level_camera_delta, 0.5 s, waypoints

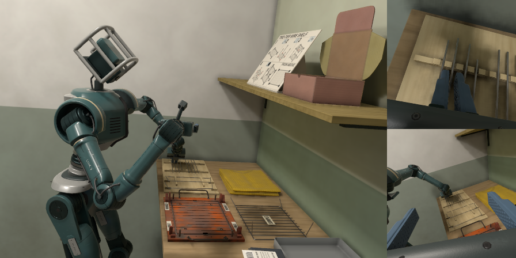R -27 249 1198, 11 9 99, 99 0 -12, 110. L -67 652 1989, -9 77 63, 99 1 13, 10. Base. Camera 691, 2 21 98, 100 -9 0

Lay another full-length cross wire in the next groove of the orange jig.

R500500500 L501502500500500500490
